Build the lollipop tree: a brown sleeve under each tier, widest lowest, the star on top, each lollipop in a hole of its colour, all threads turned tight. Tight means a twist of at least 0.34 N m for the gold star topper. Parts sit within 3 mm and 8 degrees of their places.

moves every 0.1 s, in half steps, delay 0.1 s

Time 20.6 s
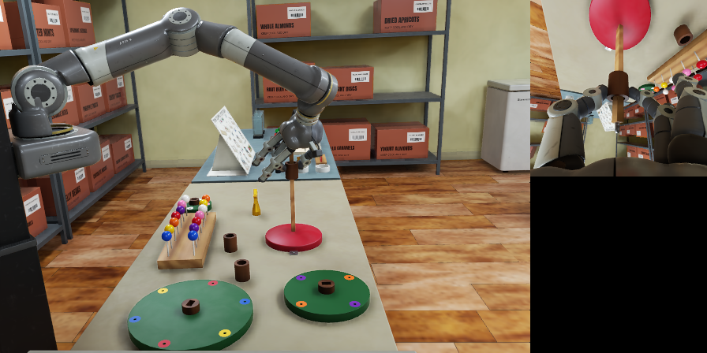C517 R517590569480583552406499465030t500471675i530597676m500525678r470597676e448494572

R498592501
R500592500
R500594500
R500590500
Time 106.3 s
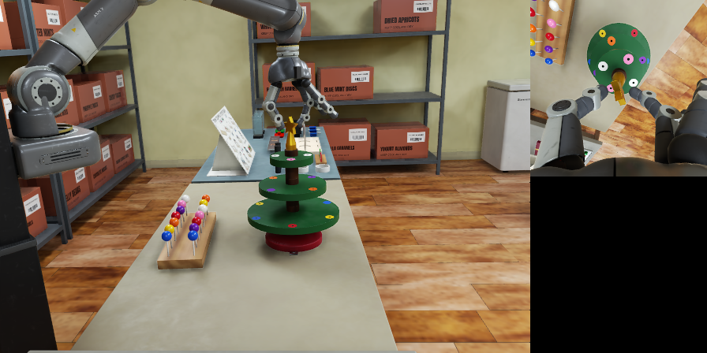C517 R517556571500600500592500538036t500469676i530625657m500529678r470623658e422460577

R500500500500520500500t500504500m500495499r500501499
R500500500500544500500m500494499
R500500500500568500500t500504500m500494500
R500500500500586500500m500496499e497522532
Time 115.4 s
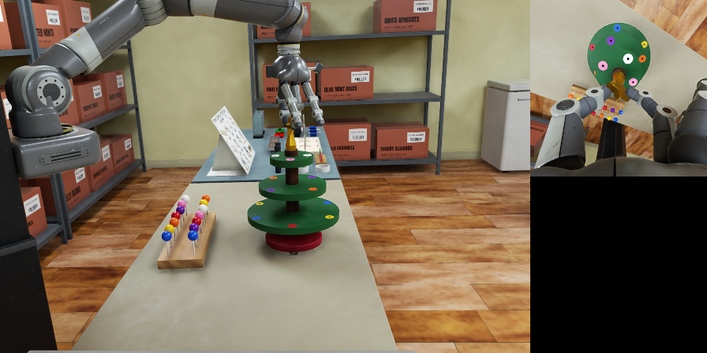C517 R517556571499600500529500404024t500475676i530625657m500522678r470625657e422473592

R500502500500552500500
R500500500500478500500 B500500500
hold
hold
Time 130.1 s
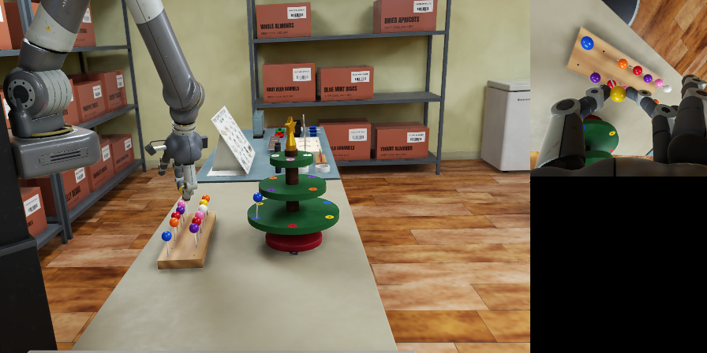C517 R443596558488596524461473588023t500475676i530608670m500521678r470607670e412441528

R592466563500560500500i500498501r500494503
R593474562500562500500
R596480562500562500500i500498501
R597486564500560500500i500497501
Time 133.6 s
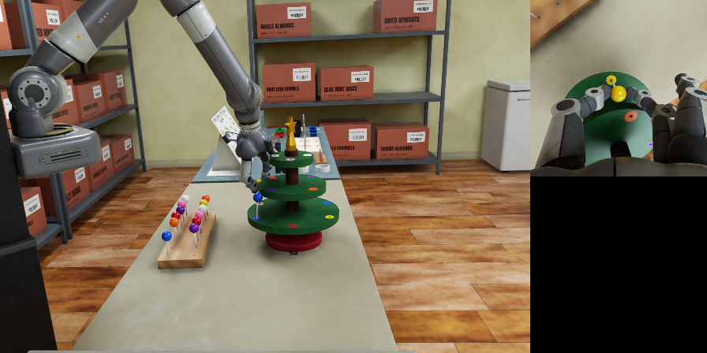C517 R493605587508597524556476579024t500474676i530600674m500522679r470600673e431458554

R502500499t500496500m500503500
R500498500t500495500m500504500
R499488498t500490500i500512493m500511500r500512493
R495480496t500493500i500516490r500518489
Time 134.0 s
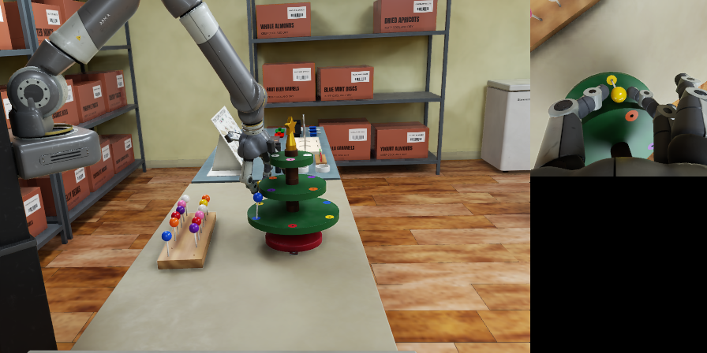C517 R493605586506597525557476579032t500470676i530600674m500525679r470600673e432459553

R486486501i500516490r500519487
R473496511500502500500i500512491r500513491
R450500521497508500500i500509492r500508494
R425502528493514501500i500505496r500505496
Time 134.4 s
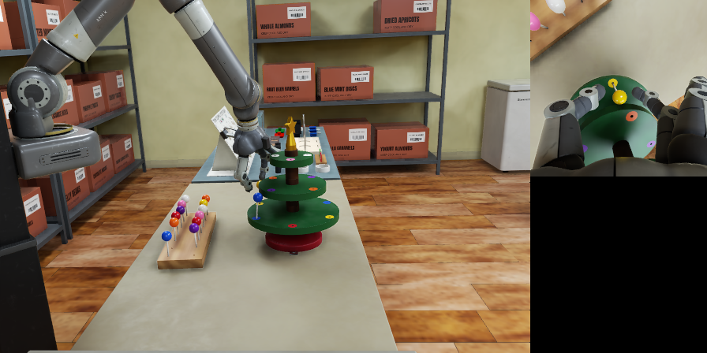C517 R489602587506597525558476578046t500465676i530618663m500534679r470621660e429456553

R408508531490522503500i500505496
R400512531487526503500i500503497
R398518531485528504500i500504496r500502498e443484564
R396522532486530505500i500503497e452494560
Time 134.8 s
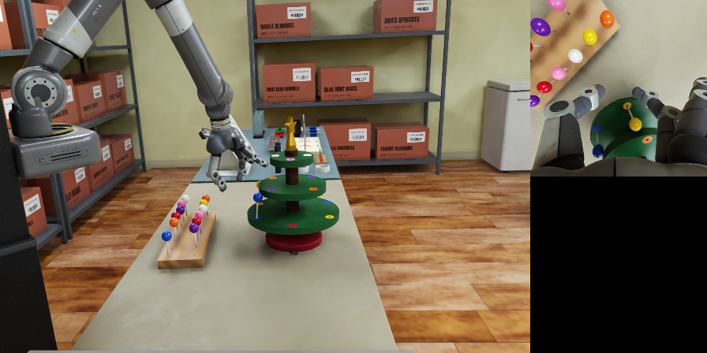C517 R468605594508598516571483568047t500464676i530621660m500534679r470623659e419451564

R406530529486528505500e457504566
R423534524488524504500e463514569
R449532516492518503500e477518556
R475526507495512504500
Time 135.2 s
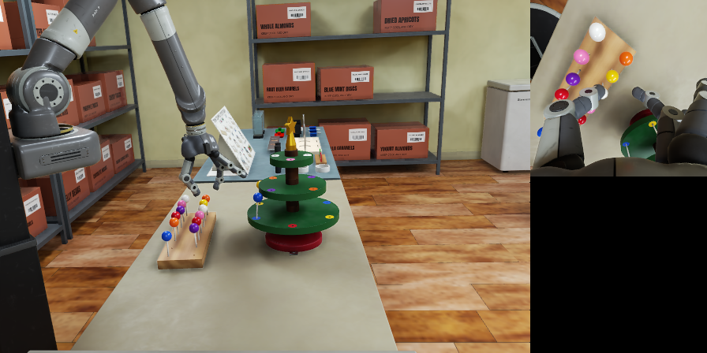C517 R449611600507600505584491553047t500464676i530624657m500534679r470623659e409451578

R491516502
hold
hold
hold
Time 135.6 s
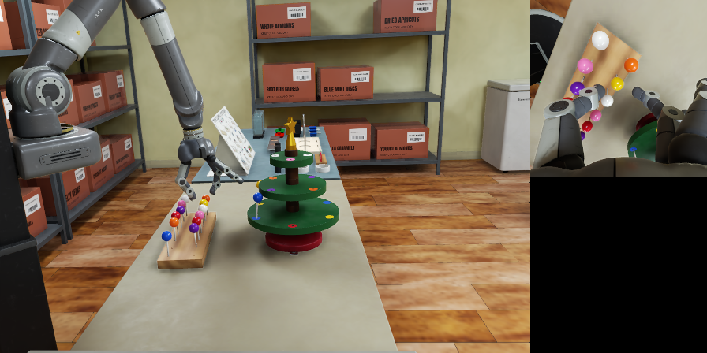C517 R447614600506600504586493550047t500464676i530624657m500534679r470623659e408454583

hold
R500512500t500504500m500495500r500502498
R499524498t500505500m500494500
R499532498t500505500m500494500
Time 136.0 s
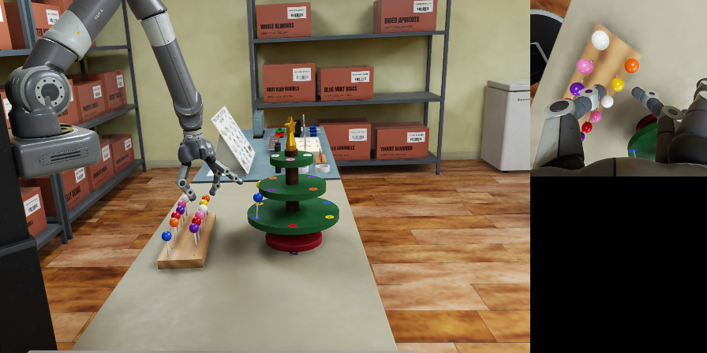C517 R447616600506600504586493550043t500466676i530624657m500532679r470623659e409454583

R500536500t500505500m500494500
R500530500t500505500m500494500
R500520500t500505500m500494500
Rt500505500m500494500
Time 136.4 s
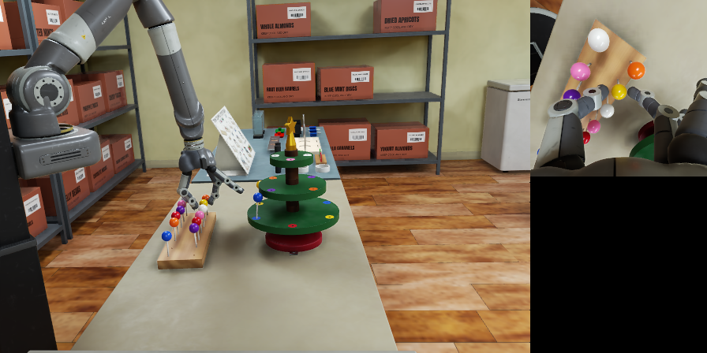C517 R447623600506600503586493550030t500471676i530624657m500525679r470622659e414460585

R500502500t500505500m500494500
Rt500501500m500498499
R500496500t500503499i500498502m500494498r500501499
R500478500t500505498i500493506m500491496r500497502
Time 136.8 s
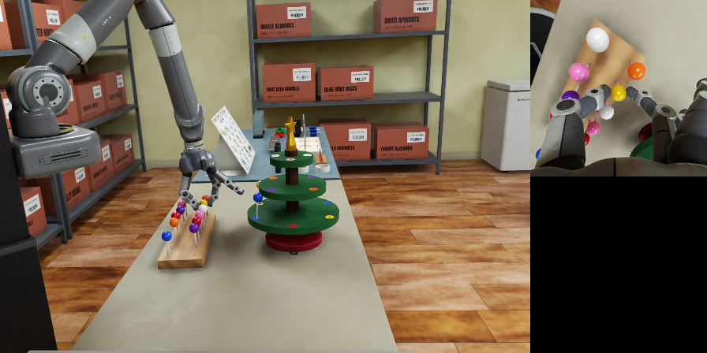C517 R447623600506600504586493550025t500474676i530624657m500522679r470622659e416460585

R498456501500502500500r500494505
R502434503500510500500t500506498i500492506m500491497r500494505
R511420507500520500500i500492506r500496503
R528408516498536501500i500492506r500497502
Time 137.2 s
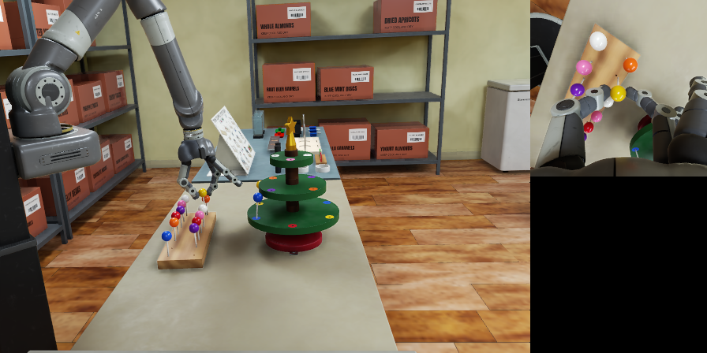C517 R447612601506600504589493546023t500475676i530616664m500521678r470614666e408454583

R545400526498550501500i500492505
R565404535500556500500i500492505r500498502
R581414539500558500500i500493504r500497502
R592428537498558501500i500493504
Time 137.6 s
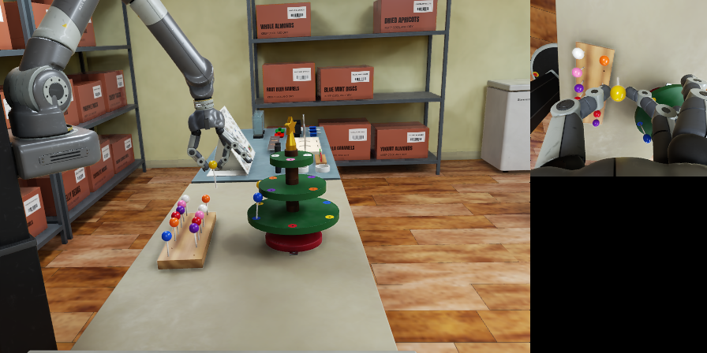C517 R458591607507600502599493509023t500475676i530607670m500521678r470612668e394447584

R599436537498556501500i500494503r500499500
R606444532500556500500
R612452524502556499500
R615460515502556499500
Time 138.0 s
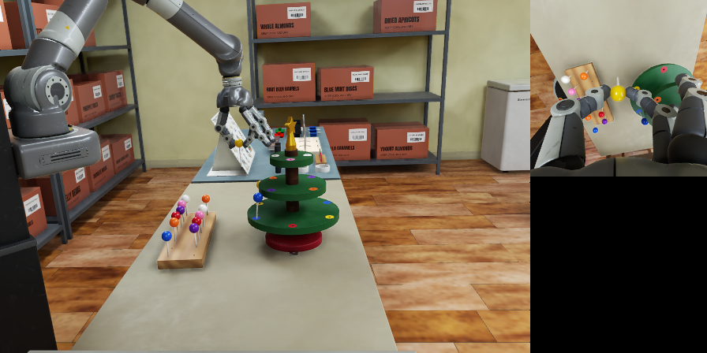C517 R481577614506600498594494466023t500475676i530600673m500521678r470605672e396453591

R617468508502556499500
R618474495502554499500
R619480481502556499500
R617488465502556499500
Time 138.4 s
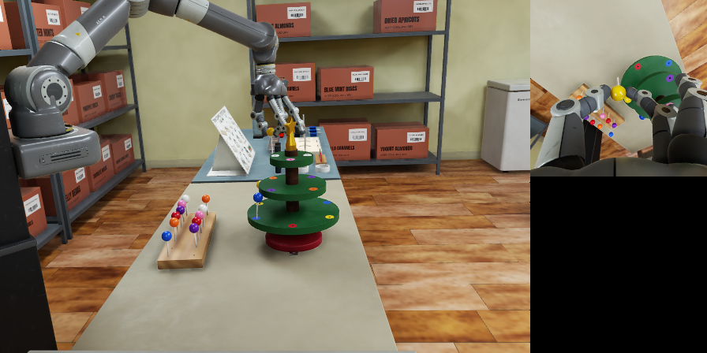C517 R507570615504600496570494429023t500475676i530600674m500521678r470604673e410467597

R612496452502554499500
R604502435502554496500
R593508421502556496500
R580512408502556496500
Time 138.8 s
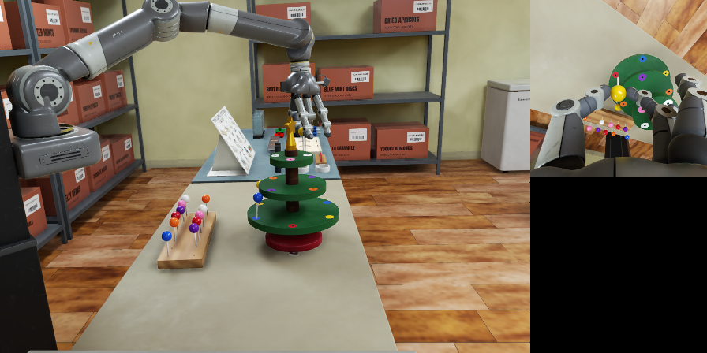C517 R531570602503600495533494406023t500475676i530600674m500521678r470604673e430484592

R567520400502554499500
R552526394502556499500
R540530391500556497500
R524536388500554497500
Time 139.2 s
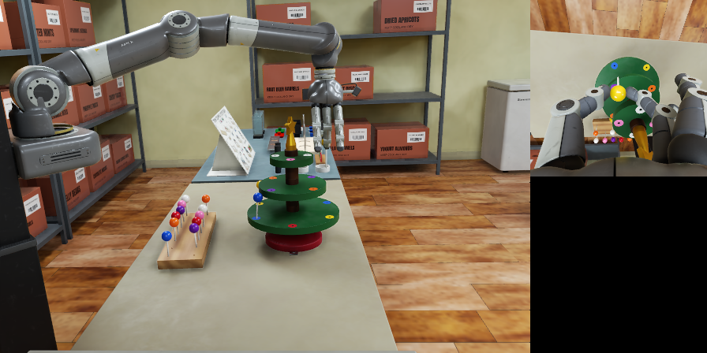C517 R544575580501600494490494401023t500475676i530600674m500521678r470604673e444496579

R511542390500554497500e518516474
R494550404500552497500e507508492
R480552425500544497500e499504508
R475542461499528498500e493502518
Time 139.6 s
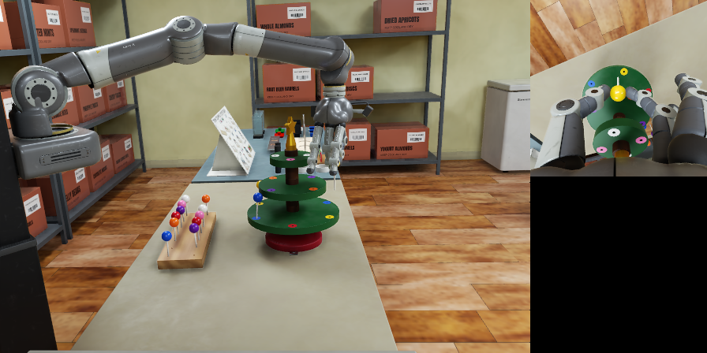C517 R545585557500600495451496413023t500475676i530600674m500521678r470604673e449499573

R480530490499512498500
R488514501
R494504502498500501500
hold
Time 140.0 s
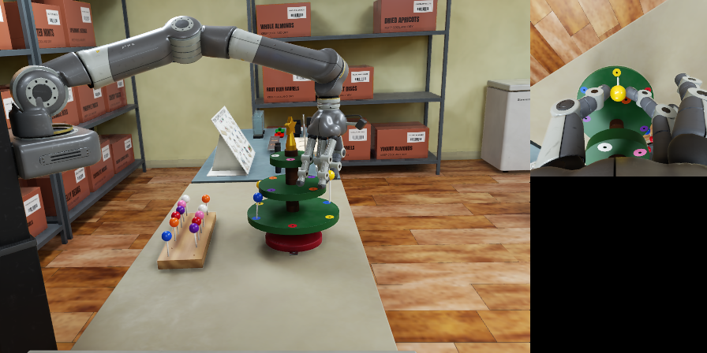C517 R542590554500600495443496418023t500475676i530600674m500521678r470604673e447499576

hold
hold
hold
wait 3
R502512499502500499500
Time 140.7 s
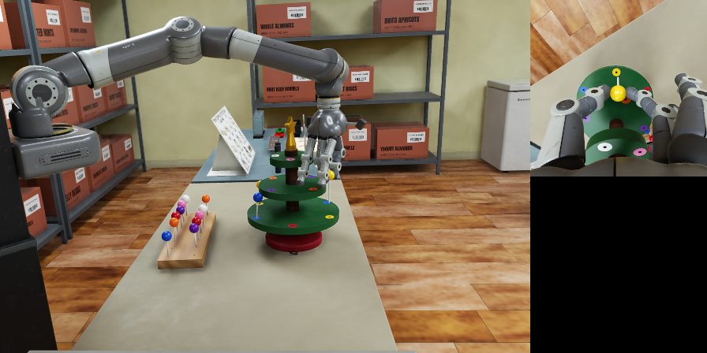C517 R542590554499600495443495418023t500475676i530600674m500521678r470604673e447500576

R502528499503500498500
R500538497504500499500
R499538498504500499500
R500532500503500498500
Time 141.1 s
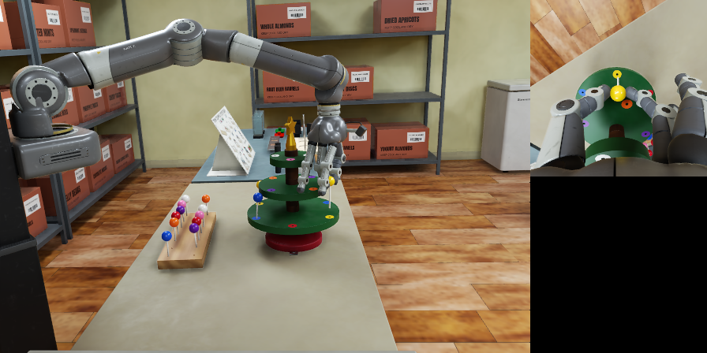C517 R542596554500600497443497418023t500475676i530600674m500521678r470604673e448501576

R498524501
R498518501
R500516500
R500516500
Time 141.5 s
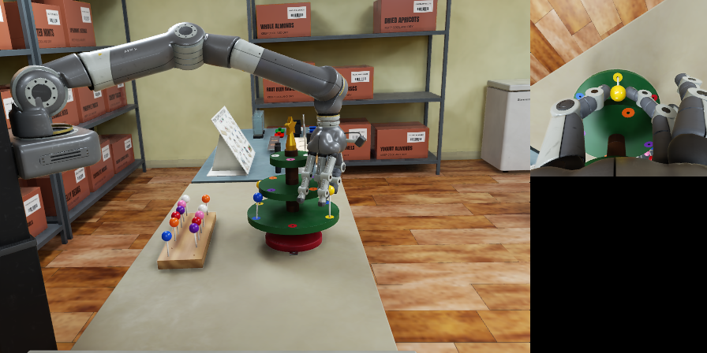C517 R542602554501600498443499418023t500475676i530600674m500521678r470604673e449504576

R500514500
R500508500
hold
hold
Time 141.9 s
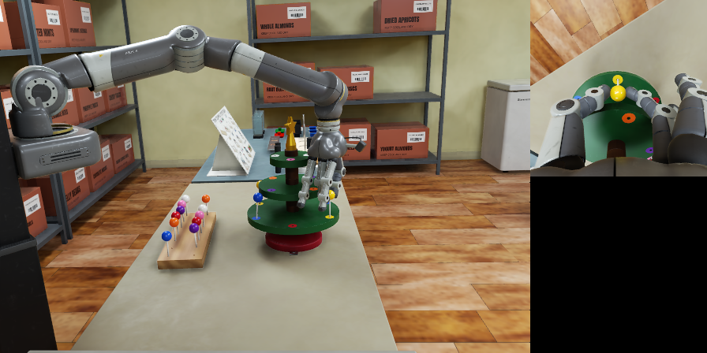C517 R542605554501600498443499418023t500475676i530600674m500521678r470604673e449505575

Rm500493498r500507496
hold
hold
hold
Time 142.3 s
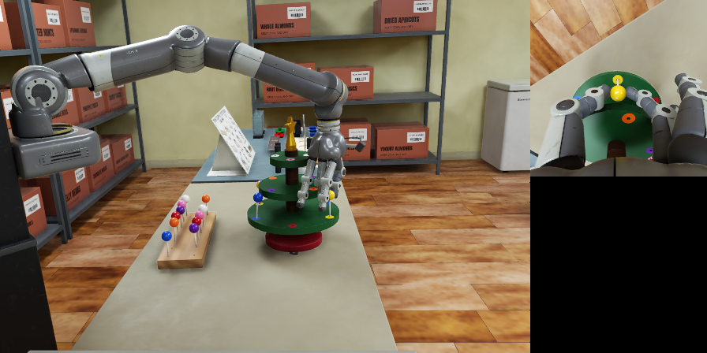C517 R542605554501600498443499418023t500475676i530600674m500521678r470608670e449505575

Rm500492498r500499501
hold
hold
Rr500501499
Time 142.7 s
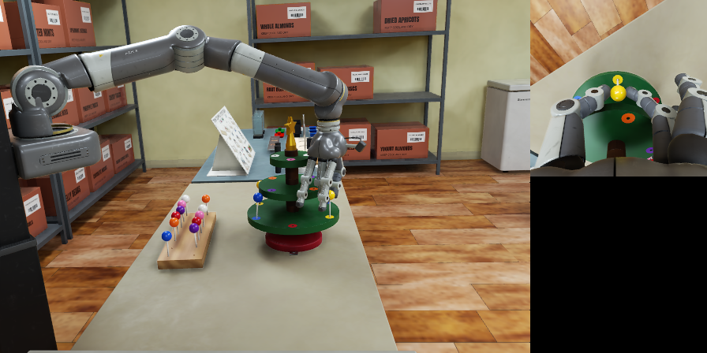C517 R542605554501600498443499418023t500475676i530600674m500521678r470610669e449505575

hold
hold
Rr500499501
Rr500496502
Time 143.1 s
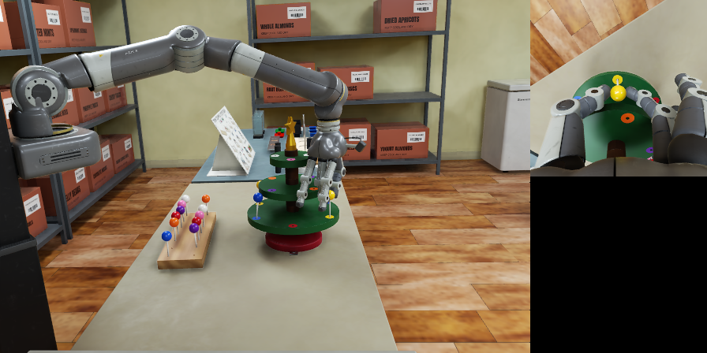C517 R542605554501600498443499418023t500475676i530600674m500521678r470610669e449505575

Rr500497502
R498500501t500504499m500494499r500500499
R495502504496500495500t500501500m500498500r500503498
R494502505495500491500t500499500m500501500
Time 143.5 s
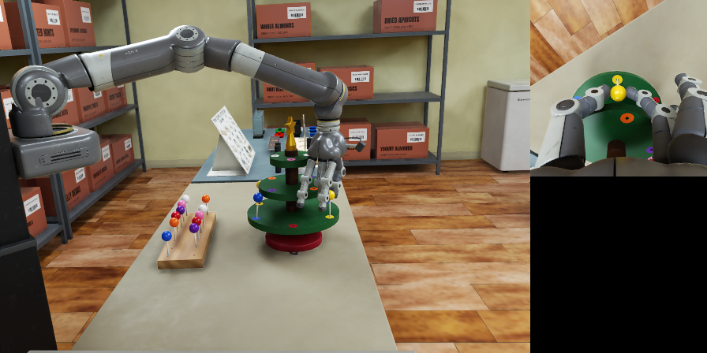C517 R542605554501600498443499418023t500475676i530600674m500521679r470607670e449505576

R494500505495500491500t500497500m500502499r500501500
R496498501495500494500t500496500m500503500r500501500
Rt500495500i500502499m500505500r500501499
R498498501t500491500i500513493m500511500r500507495
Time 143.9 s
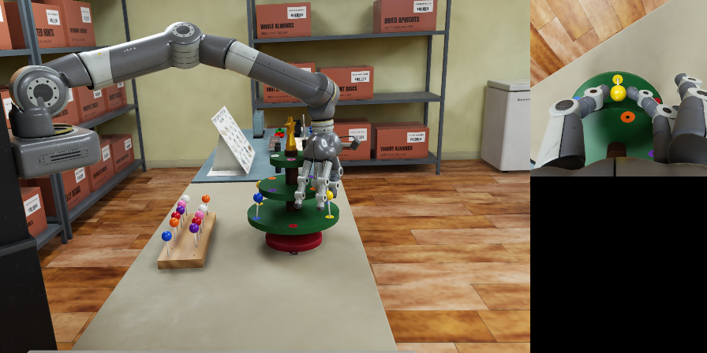C517 R541605554507600494443499418028t500472676i530600674m500524679r470611669e446503581

R500488500t500493500i500516490r500505496
R502478499i500516489m500506499r500508494
R507476492i500513490r500511490
R507474482i500509493r500511491
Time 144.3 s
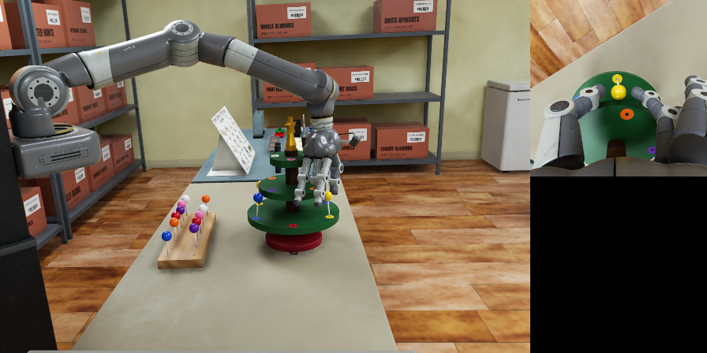C517 R541603554507600494443499418045t500465676i530614665m500533678r470613667e445501581

R492464461500506503500i500506495
R469458443498512504500r500508493
R437464438498516504500r500504497
R413476443496520505500i500501499
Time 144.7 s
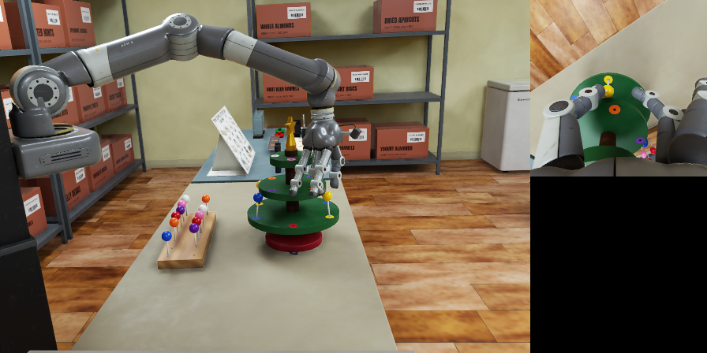C517 R538595546506600493439498421046t500464676i530623658m500533678r470623658e445496579

R398486453496522508500e462460532
R392494462495522509500
R388500470495522509500
R386504477497522510500
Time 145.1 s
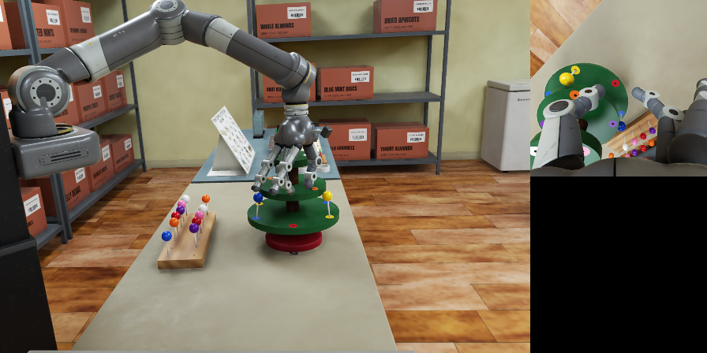C517 R517592535500600490428494431046t500464676i530624657m500533678r470624657e436486585

R385508483497522510500
R385512488496520511500
R384514494496520511500
R385516498497522510500
